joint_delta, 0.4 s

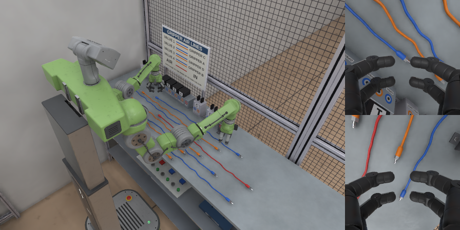R joints 14 22 55 35 120 147 82, 599 -325 97, -1 0 -100, 91 41 -1, 21, tips 18 -19 130, 18 19 131, -18 19 131, -18 -19 131. L joints 13 23 56 29 51 -137 -4, 608 322 75, 0 0 -100, -74 67 0, 21, tips 18 18 130, 18 -19 131, -18 -19 131, -18 19 131. Torso joints 719. Base. Camera -300 -864 1217, 49 54 -68, 75 -67 1

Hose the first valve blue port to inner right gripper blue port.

R524572407512524473601501t500500499i500500500m500500500r500500500 L492500544448490513681501t500500500i500500500m500500500r500500500 B500500500
